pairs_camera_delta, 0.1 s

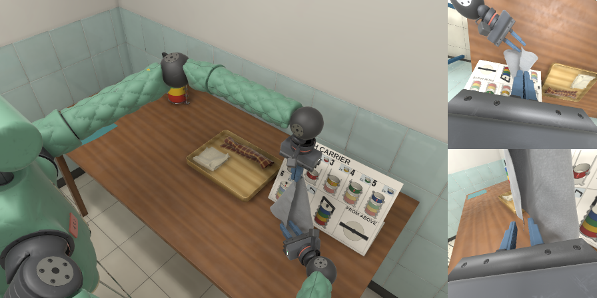R 217 266 1213, -34 -47 82, 94 -24 25, 24. L 220 84 1079, 0 73 68, -75 -45 49, 2. Base. Camera 1931, -1 -74 -68

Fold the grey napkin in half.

R: position x=-3 y=-4 z=+8 | L: position x=+0 y=+0 z=+0 grip=+2
